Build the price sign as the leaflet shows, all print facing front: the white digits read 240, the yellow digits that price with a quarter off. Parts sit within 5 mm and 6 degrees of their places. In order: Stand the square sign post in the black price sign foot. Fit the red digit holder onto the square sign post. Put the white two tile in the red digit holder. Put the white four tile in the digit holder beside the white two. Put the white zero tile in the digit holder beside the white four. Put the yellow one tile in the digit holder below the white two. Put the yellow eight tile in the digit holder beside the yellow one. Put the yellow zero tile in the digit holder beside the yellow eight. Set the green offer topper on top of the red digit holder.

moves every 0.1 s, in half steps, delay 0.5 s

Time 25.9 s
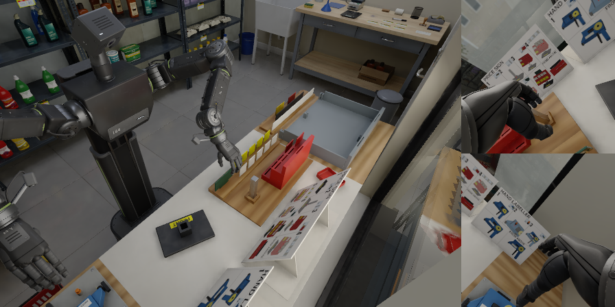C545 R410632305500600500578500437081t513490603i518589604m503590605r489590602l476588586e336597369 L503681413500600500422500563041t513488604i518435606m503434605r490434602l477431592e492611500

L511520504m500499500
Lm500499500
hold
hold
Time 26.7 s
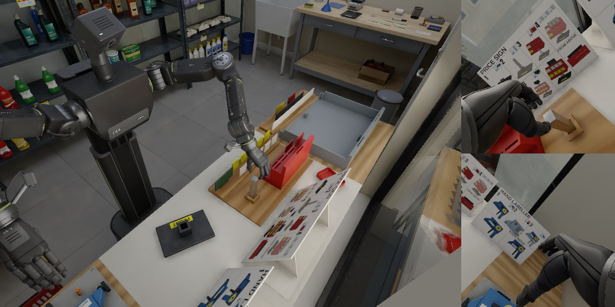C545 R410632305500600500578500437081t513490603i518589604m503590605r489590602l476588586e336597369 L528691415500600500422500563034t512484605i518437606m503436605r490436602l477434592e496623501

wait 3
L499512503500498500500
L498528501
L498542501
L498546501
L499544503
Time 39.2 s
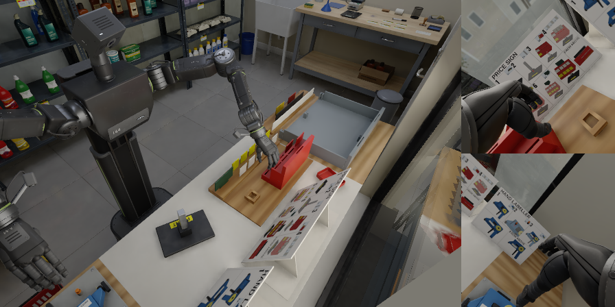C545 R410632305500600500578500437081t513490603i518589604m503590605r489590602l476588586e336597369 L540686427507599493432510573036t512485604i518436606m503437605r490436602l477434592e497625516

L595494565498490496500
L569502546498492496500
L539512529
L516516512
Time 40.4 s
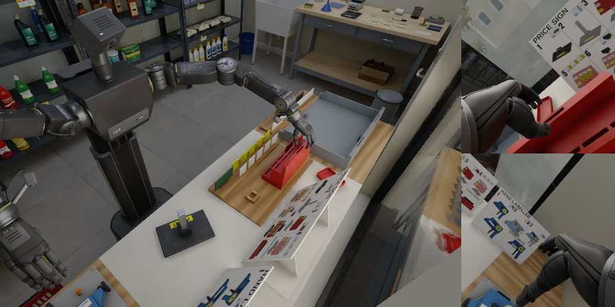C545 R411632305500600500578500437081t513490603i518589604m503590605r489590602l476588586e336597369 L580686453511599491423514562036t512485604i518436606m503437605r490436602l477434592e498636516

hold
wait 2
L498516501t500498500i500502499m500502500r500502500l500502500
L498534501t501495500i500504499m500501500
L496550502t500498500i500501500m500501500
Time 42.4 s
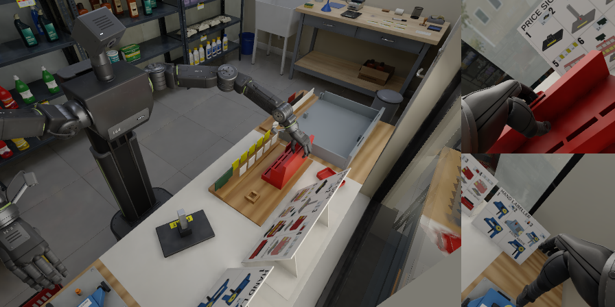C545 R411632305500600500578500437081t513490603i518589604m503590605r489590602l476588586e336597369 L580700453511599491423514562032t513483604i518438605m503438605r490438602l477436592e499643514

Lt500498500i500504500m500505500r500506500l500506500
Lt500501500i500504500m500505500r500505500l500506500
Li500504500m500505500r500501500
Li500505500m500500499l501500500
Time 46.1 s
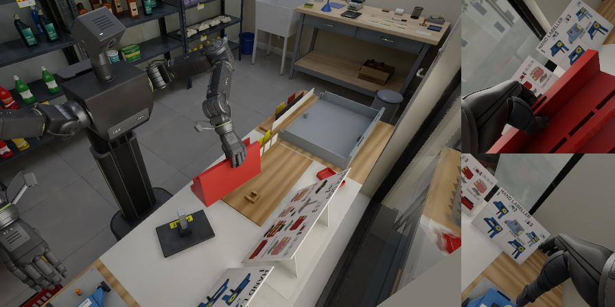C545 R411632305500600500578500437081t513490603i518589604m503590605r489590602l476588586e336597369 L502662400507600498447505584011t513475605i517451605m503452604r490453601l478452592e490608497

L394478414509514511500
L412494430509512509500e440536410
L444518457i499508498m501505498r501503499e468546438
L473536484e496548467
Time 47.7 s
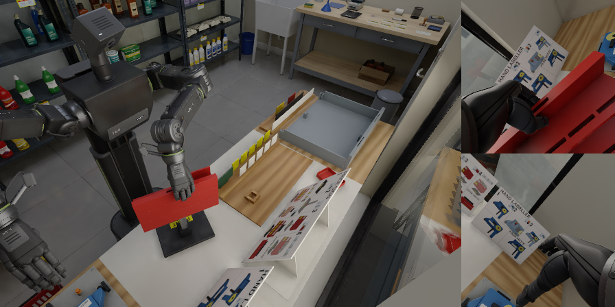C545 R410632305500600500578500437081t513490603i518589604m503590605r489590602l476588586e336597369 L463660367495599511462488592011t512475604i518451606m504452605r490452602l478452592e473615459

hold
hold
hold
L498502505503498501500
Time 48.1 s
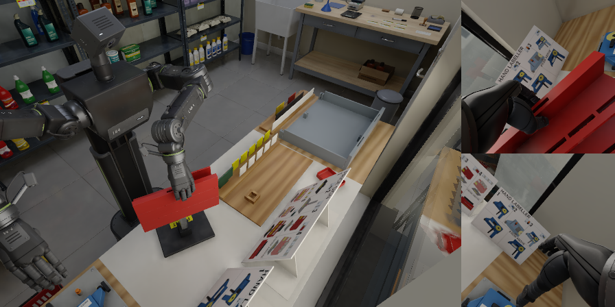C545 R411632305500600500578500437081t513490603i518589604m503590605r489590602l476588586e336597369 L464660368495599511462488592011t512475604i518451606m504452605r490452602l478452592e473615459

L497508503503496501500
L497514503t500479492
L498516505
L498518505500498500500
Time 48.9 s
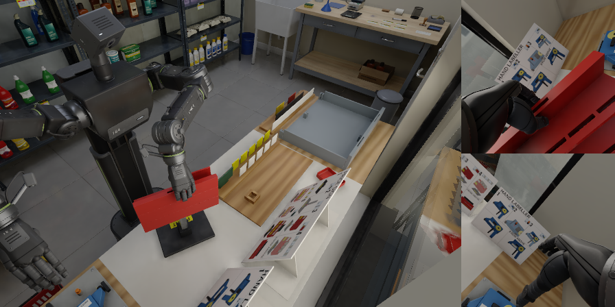C545 R410632305500600500578500437081t513490603i518589604m503590605r489590602l476588586e336597369 L464662368494599512461487591011t512475604i518451606m504452605r490452602l478452592e473616459

hold
hold
L500508504
L501520502501500502500
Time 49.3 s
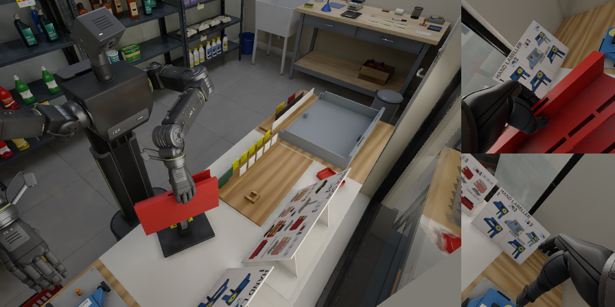C545 R410632305500600500578500437081t513490603i518589604m503590605r489590602l476588586e336597369 L464666368494599511460487591011t513475604i518451606m504452605r490452602l478452592e473617459

L501530502
L501532502503502501500
L502526504
L500520504
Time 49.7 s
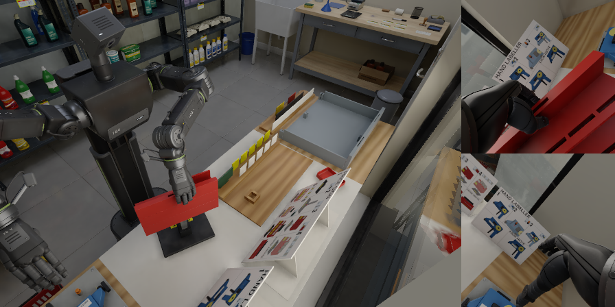C545 R410632305500600500578500437081t513490603i518589604m503590605r489590602l476588586e336597369 L464666368494599511460487591011t513475604i518451606m504452605r490452602l478452592e474617459

hold
hold
Lt501479491i499507497r500503498
hold
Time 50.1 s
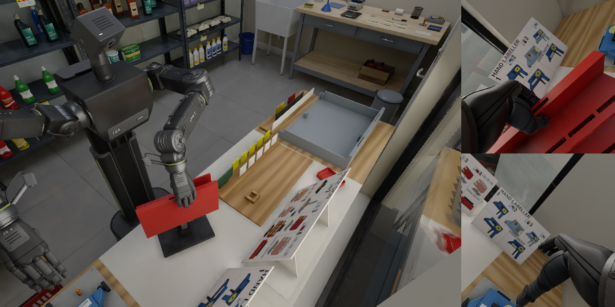C545 R410632305500600500578500437081t513490603i518589604m503590605r489590602l476588586e336597369 L464670368494599512460487591011t513475604i518451606m504452605r490452602l478452592e474620459

hold
L500500504t500489497i500504499m500503499r500501500
Lt499500500i500501500m500501500r500500501
Lt499501500i501500500m500499500r500499501l500499500
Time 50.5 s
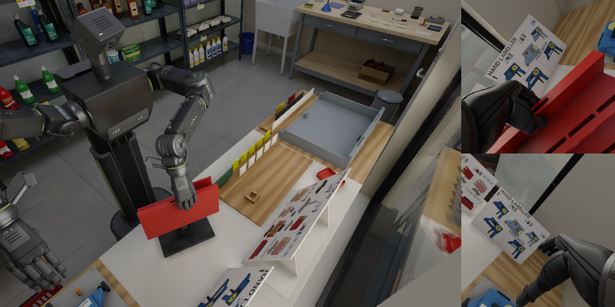C545 R410632305500600500578500437081t513490603i518589604m503590605r489590602l476588586e336597369 L464673368494599512461486591011t513475604i518451606m504452605r490452602l478452592e474622458

Lt499501500i500498500m500498500r500498500l500498500
Lt500501500m500497500r500497500l500497500
L499498503t500502500i500497500m500497500r500496500l500496500
Lt500507500i500490500m500491501r500491500l500491500
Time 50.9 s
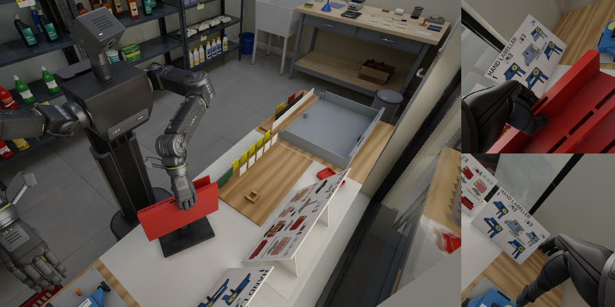C545 R410632305500600500578500437081t513490603i518589604m503590605r489590602l476588586e336597369 L464674368494599512461486591011t513475604i517451605m504452605r490453601l478452592e474622458

Li500490500m500490501r500491500l499487500
Lt500504500m500492500r500491500
Lt500501500
hold
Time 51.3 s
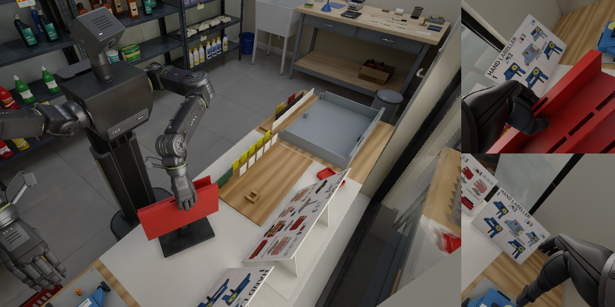C545 R410632305500600500578500437081t513490603i518589604m503590605r489590602l476588586e336597369 L464674368494599512461486591016t513478605i518449605m504450605r490451602l478450592e474622458

hold
L500490504
L500474504
L500454504t500499500
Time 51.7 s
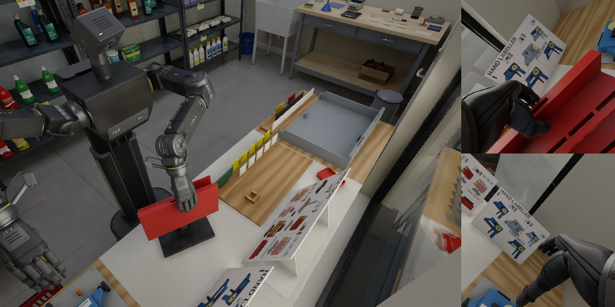C545 R410632305500600500578500437081t513490603i518589604m503590605r489590602l476588586e336597369 L464674368494599513461486591031t513484605i518439605m504440605r490441602l477438592e474622458

L500440504e489472500
L498438505
L497442503
L499456503
hold
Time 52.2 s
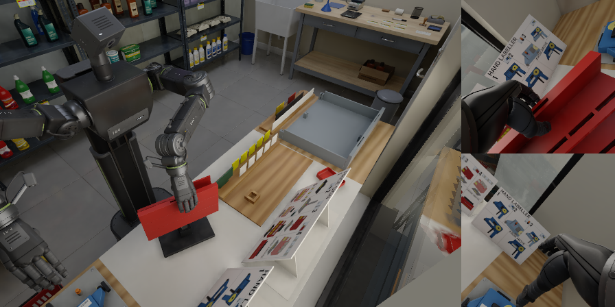C545 R410632305500600500578500437081t513490603i518589604m503590605r489590602l476588586e336597369 L464672368494599513461486591032t513484605i518438605m504439605r490438602l477436592e474621458

hold
hold
hold
hold
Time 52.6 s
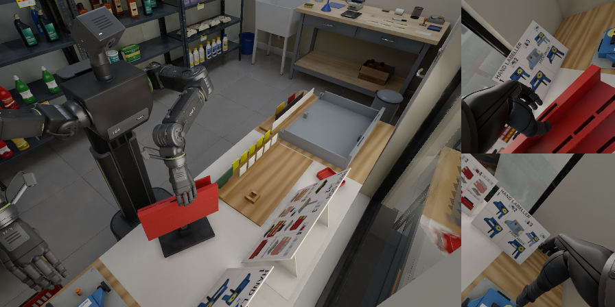C545 R410632305500600500578500437081t513490603i518589604m503590605r489590602l476588586e336597369 L464663368494599512461486591032t513483605i518438605m504439605r490438602l477436592e473617459

Lt500503501i500496501m500498501
Lt500511501i501487501m500491501r500510496l501505499
Lt500521500i502480500m501481501r501525480l504520492
L500498504t500523498i502480499m502476500r502527464l506531474
Lt500518497m502481499r501516461l504524465
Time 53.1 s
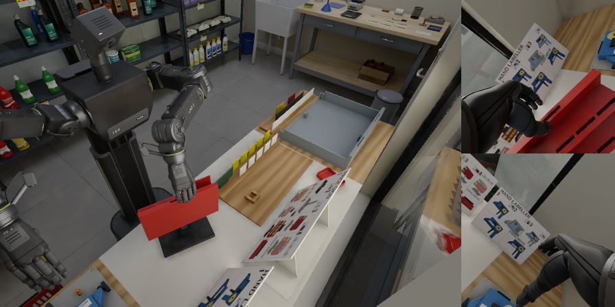C545 R410632305500600500578500437081t513490603i518589604m503590605r489590602l476588586e336597369 L464660368494599513461486591031t513483605i518438605m504439605r490438602l477436592e472616459

Li501492498m501489499r500503476l501510471
Lt500504499r500499489l500501485
Lr500500496
hold
Ll501500498
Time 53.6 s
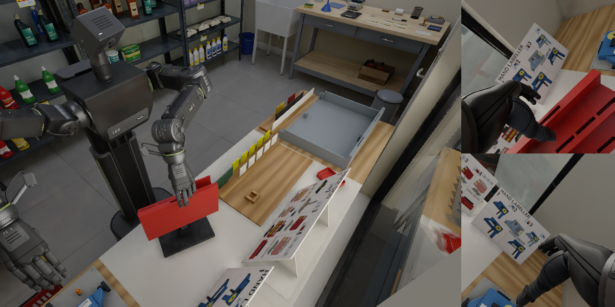C545 R410632305500600500578500437081t513490603i518589604m503590605r489590602l476588586e336597369 L464660368494599513461486591069t513501605i519419606m504421606r491462582l481457582e472616459

L501498506498498501500t500493501i500502500m500503499l500499497
L506498524497496497500t500487501i500508500m500508499
L516498545493494494500t500485501i500510500m500512500
L527498580489490490500t500487500m500513500
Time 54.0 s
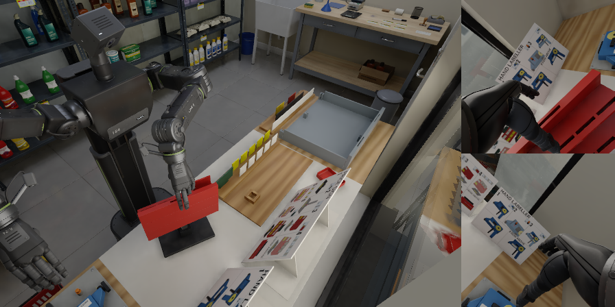C545 R410632305500600500578500437081t513490603i518589604m503590605r489590602l476588586e336597369 L464660368494599513461486591081t513511603i520413605m505410606r491466557l482468553e472615459

L537498608485488487500t500487500i500508499m500513500
L545500627485486485500t500486500i500511500m500512500
L550504631485484485500t500485500i500512500m500512500
L557514628485484485500t500488500i500512500m500512500
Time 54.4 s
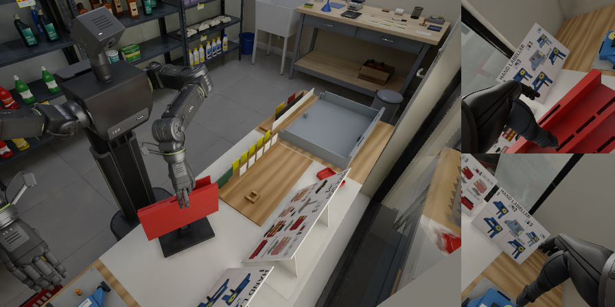C545 R410632305500600500578500437081t513490603i518589604m503590605r489590602l476588586e336597369 L464660369494599511459487590071t513502604i520420606m505416605r491466556l482467550e473615460

L563524623487484486500t500492500i500512500m500512500
L572536617492486492500t500498500i500506500m500507500e540520614
L577546610500486500500t500498500i500506500m500505500e535528607
L583554603505488506500t500498499i500502499m500501499e528534602
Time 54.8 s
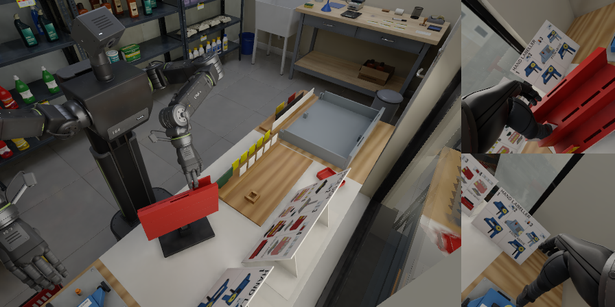C545 R410632305500600500578500438081t513490603i518589604m503590605r489590602l476588586e336597369 L471660386502600503453498588041t513485605i520432605m505432605r491466556l482467550e483611475

L587558597506488508500t501491498i499505499m500504499r500500498l501500499
L587562593506488508500t500499500i500501500m500501500r501500500l501500500
L588564590506488508500t501493498i499504499m500504499r500500499l501500499
L587566588506488508500t499504501i500499500m500500501r500500501l500500501
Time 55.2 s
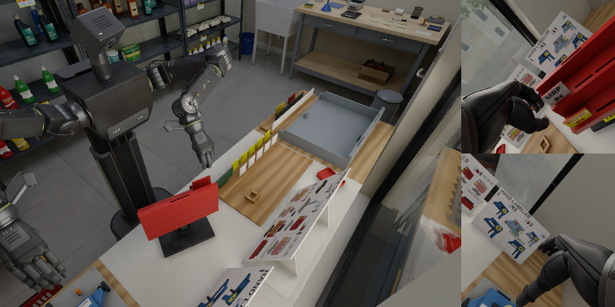C545 R410632305500600500578500438081t513490603i518589604m503590605r489590602l476588586e336597369 L481664405509600496445508583020t513476605i520443606m505444605r491466556l482467550e491611495

L587568588506488508500m500499501e501538576
L586568589505486506500i501498501
L584568590502484505500
L581568593501484502500
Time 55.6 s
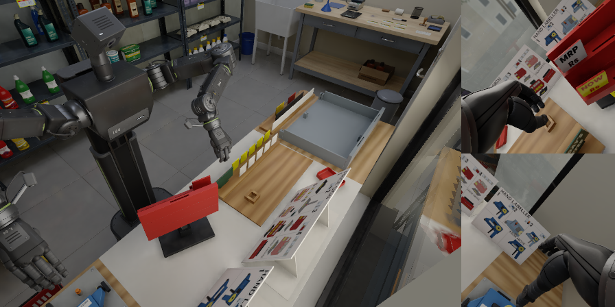C545 R410632305500600500578500438081t513490603i518589604m503590605r489590602l476588586e336597369 L495674421504600499440504580012t513472604i520447605m505447604r492466555l482467550e495618512

L579568594500482500500
L575568594499482498500
L569566592497482497500e483532556
L556558578497484497500
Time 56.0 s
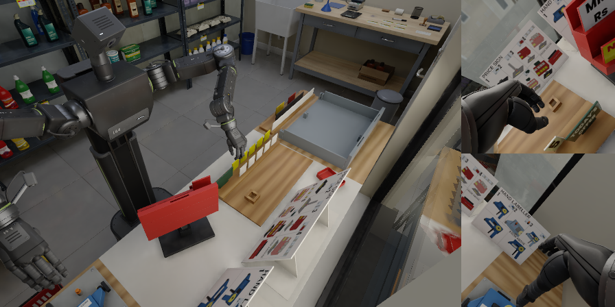C545 R410632305500600500578500437081t513490603i518589604m503590605r489590602l476588586e336597369 L509685435500600502434498575015t512474604i520446605m505447605r492466556l482467550e496625526

L542546560498488496500
L525536537499492498500
L511530519
L503520507
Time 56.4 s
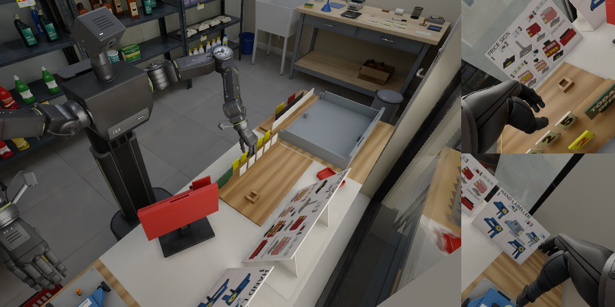C545 R411632305500600500578500437081t513490603i518589604m503590605r489590602l476588586e336597369 L522696450499600501427498568016t512475604i520446605m505446605r492466556l482467550e494632537

hold
hold
hold
hold
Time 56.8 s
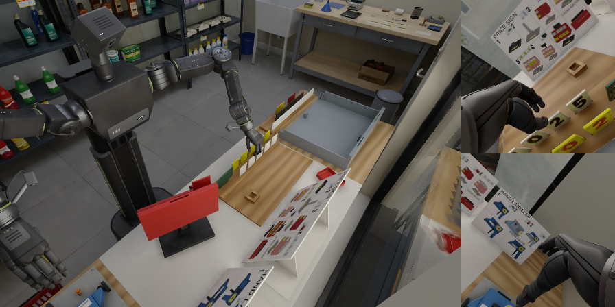C545 R411632305500600500578500437081t513490603i518589604m503590605r489590602l476588586e337597369 L529705460500600500423500563016t512475604i520446605m505446605r492466556l482467550e491636544

hold
hold
L499498498
L498498496
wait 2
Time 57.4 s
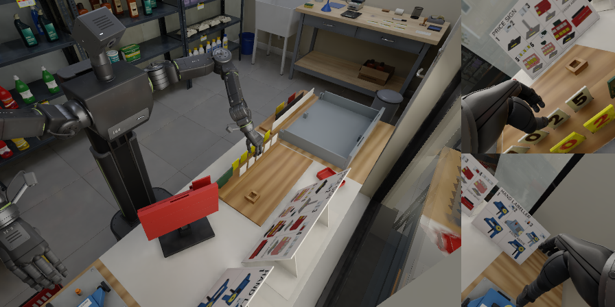C545 R411632305500600500578500437081t513490603i518589604m503590605r489590602l476588586e337597369 L530707460500600500422500563016t512475604i520446605m505446605r492466556l482467550e491637544

hold
L497516503
L497534503
L496546502
L498546501
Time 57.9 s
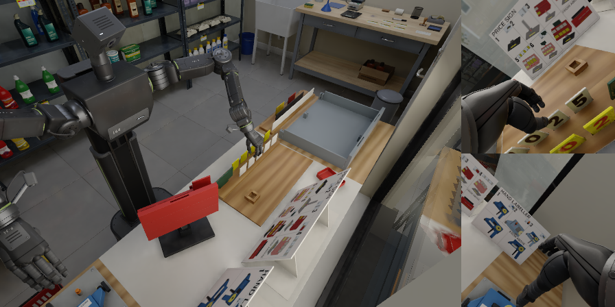C545 R411632305500600500578500437081t513490603i518589604m503590605r489590602l476588586e337597369 L530706460500600500422500563016t512475604i520446605m505446605r492466556l482467550e492637543

L498532501
hold
hold
hold
hold
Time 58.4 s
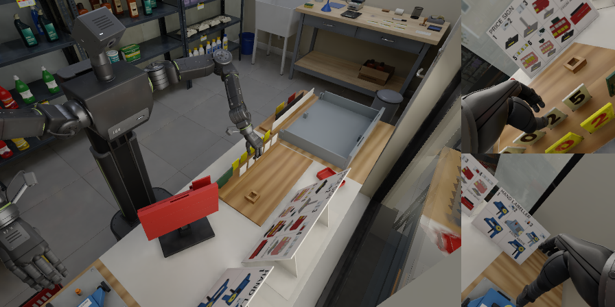C545 R410632305500600500578500437081t513490603i518589604m503590605r489590602l476588586e337597369 L529711460500600500422500563016t512475604i520446605m505446605r492466556l482467550e492638542

hold
Lt500495500i500505500m500505500
hold
Lt500495500i500506500m500505500
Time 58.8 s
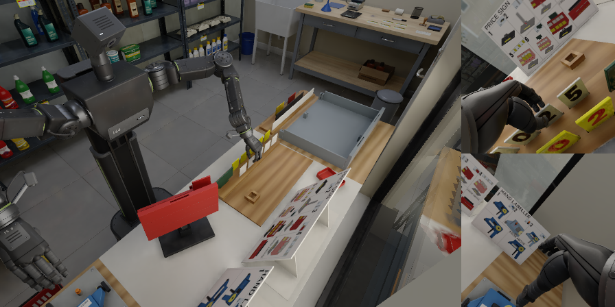C545 R411632305500600500578500437081t513490603i518589604m503590605r489590602l476588586e337597369 L529715460500600500422500563016t512475604i520446605m505446605r492466556l482467550e493640541

Lt500495500i500506500m500506500
Lt500496500i500506500m500505500
Lt500495500i500506500m500506500
L498488501t500497499i499502499m500501499
L499470503t501492497i498503498m500502498r500500498l500500498
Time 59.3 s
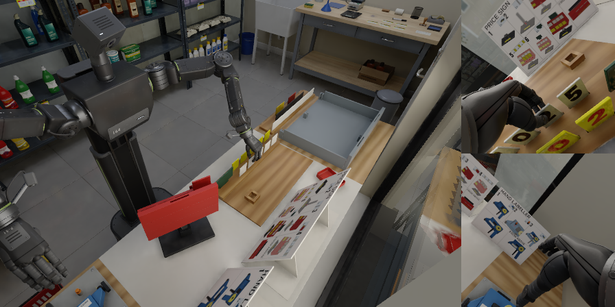C545 R411632305500600500578500437081t513490603i518589604m503590605r489590602l476588586e337597369 L529715460500600500422500563008t512471604i520451606m505451605r492466556l482467550e493640541

L495448504499500498500t501489496i498503498m499503497
L488432508498504496500t502489496i499502498r500500497l501500498
L473414512494508492500t502487496i500504498m499505498l501500498e478480545
L453400517491516484500t503488496r500500498e467484563
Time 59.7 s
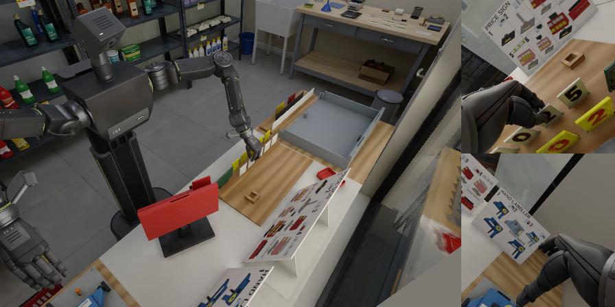C545 R411632305500600500578500437081t513490603i518589604m503590605r489590602l476588586e337597369 L529715460500600500422500563001t512469605i521455606m506455606r492466556l482467550e493640541

L434392505487520482500r500500498l500500498e466486561
L422394482490522483500
L419402451493518490500i499502499r500500498l500500498
L419410426498516496500
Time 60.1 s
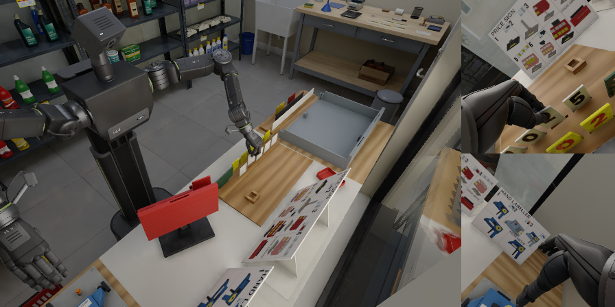C545 R411632305500600500578500437081t513490603i518589604m503590605r489590602l476588586e337597369 L529707460501600499423501564000t511468605i519457606m505455605r492466553l482467548e491638544

L418420409503514501500m500505498r500500498l500499498
L419426402506512504500e536438403
L420430400506512504500e531432388
L421434397506512504500r500499499l500499499e524430382
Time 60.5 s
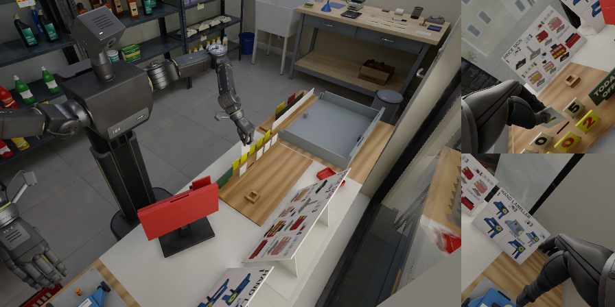C545 R410632306500600500578500437081t513490603i518589604m503590605r489590602l476588586e336597369 L519689459511599492431513571000t512469605i520458605m505455605r492467551l482467546e486636553

L421436395504510505500e516436379
L421442395504510505500e506438375
L422444393504510505500
L423446390507512506500r500499499l500500499
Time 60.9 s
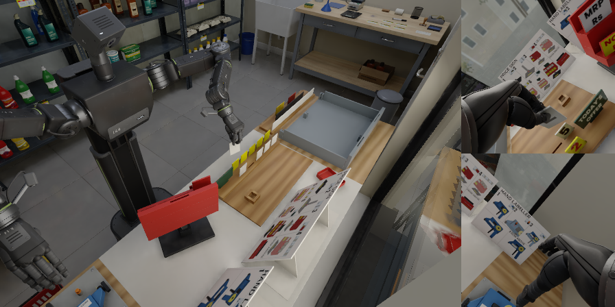C545 R411632305500600500578500437081t513490603i518589604m503590605r489590602l476588586e337597369 L506676444510599493436512576000t512469605i520458605m505455605r492467549l482466544e491629543

L422450388507512506500
L422452388506512508500
L422456388506512508500e464470374
L423460385506512508500r499499499e455476373
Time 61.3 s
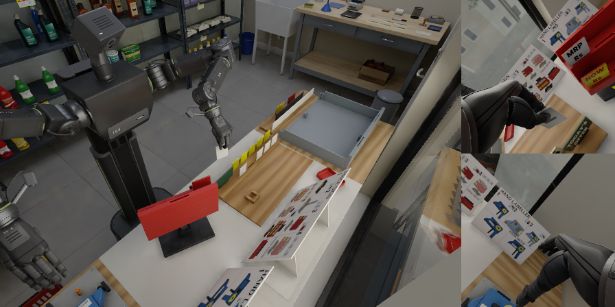C545 R410632305500600500578500437081t513490603i518589604m503590605r489590602l476588586e336597369 L493666427507600496441508580000t512469605i520458605m505455606r492466548l482465543e494618524

L423464385506512508500e447482375
L423464385506512508500e440492376
L431482399500510504500e447502396
L447508425488508499500
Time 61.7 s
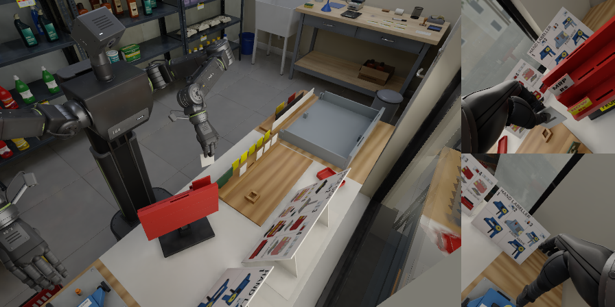C545 R410632305500600500578500437081t513490603i518589604m503590605r489590602l476588586e336597369 L481658408503600501446501584000t512469605i520458605m505455606r492465547l481465543e492610502

L468534457482504493500
L486542484479502492500
L496542500483500492500
L499538503
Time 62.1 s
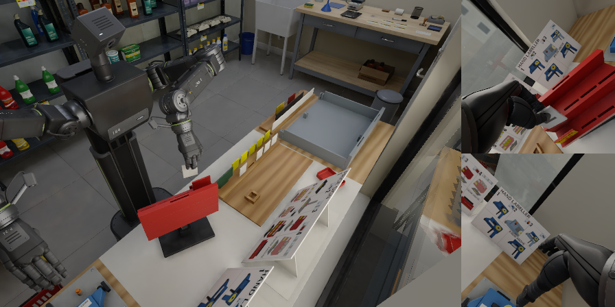C545 R410632305500600500578500437081t513490603i518589604m503590605r489590602l476588586e336597369 L468652388499600505452495587000t512469605i520458605m505455606r491464547l481465543e484607482

L499530503
L499518503
hold
hold
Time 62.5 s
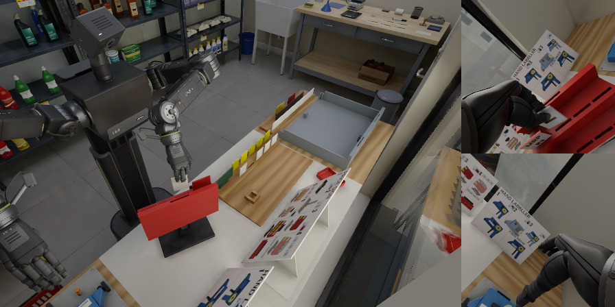C545 R410632305500600500578500437081t513490603i518589604m503590605r489590602l476588586e336597369 L463657380502600497454503589000t512469605i520458606m505455606r491464547l481465543e480608473

hold
hold
hold
hold
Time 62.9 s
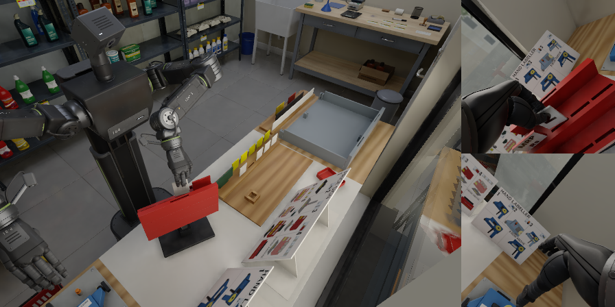C545 R410632305500600500578500437081t513490603i518589604m503590605r489590602l476588586e336597369 L463661380503600494454507588000t512469605i520458606m505455606r491464547l481465543e481611473

hold
L500500504
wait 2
L502500504500492500500
L499500503500482500500
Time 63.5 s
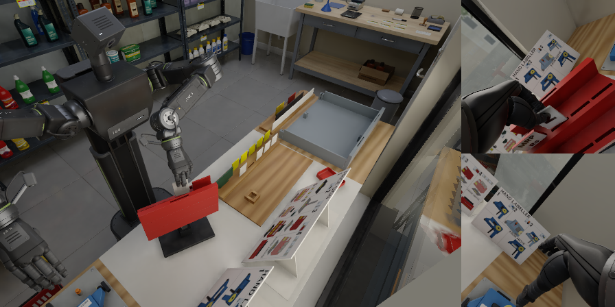C545 R410632305500600500578500437081t513490603i518589604m503590605r489590602l476588586e336597369 L463662380503600494454507588000t512469605i520458606m505455606r491464547l481465543e481611473

L499500503500478500500
L499500503500482500500e485490487
L499502503500488500500
L500502504
L500502504
hold
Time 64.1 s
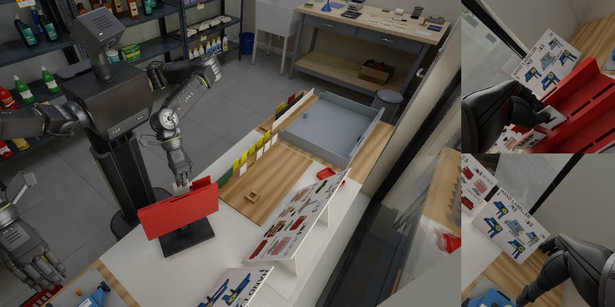C545 R410632305500600500578500437081t513490603i518589604m503590605r489590602l476588586e336597369 L463662380504600495451506587000t512469605i520457606m505455606r491464547l481465543e481611472

hold
hold
L499498503
L498498501
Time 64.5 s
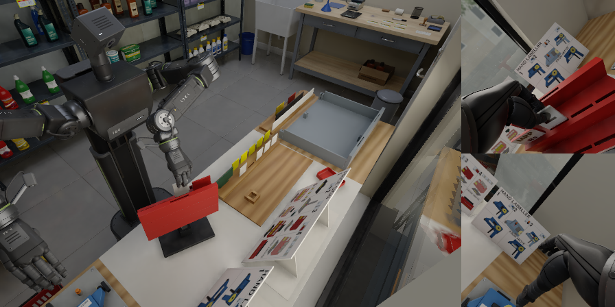C545 R410632305500600500578500437081t513490603i518589604m503590605r489590602l476588586e336597369 L463662380504600495443506582000t512469605i520457606m505455606r491464547l481465543e479609471

L498500501
L499502503
L500506504
L500510504
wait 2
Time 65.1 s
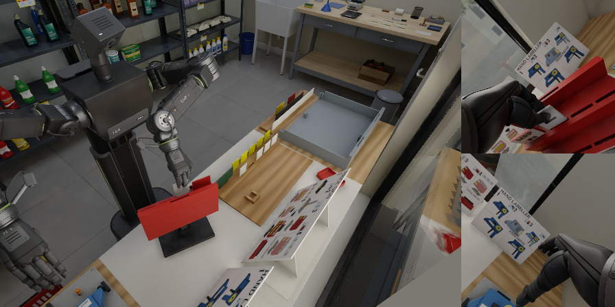C545 R410632305500600500578500437081t513490603i518589604m503590605r489590602l476588586e336597369 L463663380504600495443506582000t512468605i520457606m505455606r491464547l481465543e479609471

L499500503
hold
hold
L501512506496504500500
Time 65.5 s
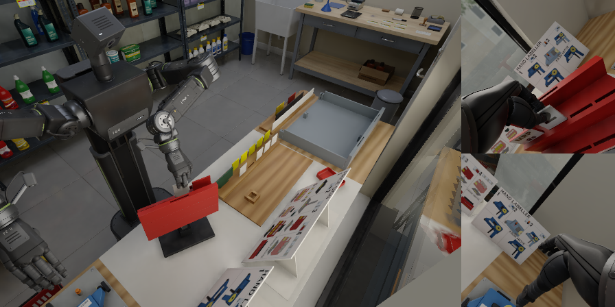C545 R410632305500600500578500437081t513490603i518589604m503590605r489590602l476588586e336597369 L463664380504600495443506582000t512468605i520457606m505455606r491464547l481465543e479610471

L501522506492506501500
L501528508
L501524506
L500514504
hold
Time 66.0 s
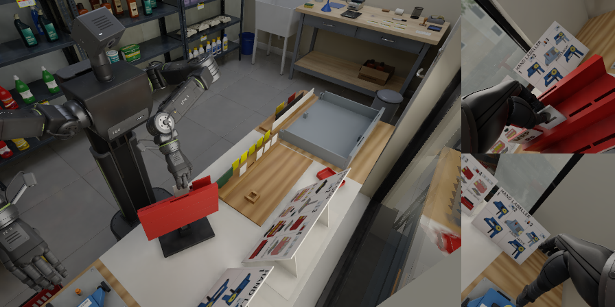C545 R410632305500600500578500437081t513490603i518589604m503590605r489590602l476588586e336597369 L463664380504600495443506582000t512468605i520457606m505455606r491464547l481465543e479610470

hold
hold
hold
Lt503490497i499502499m500504498
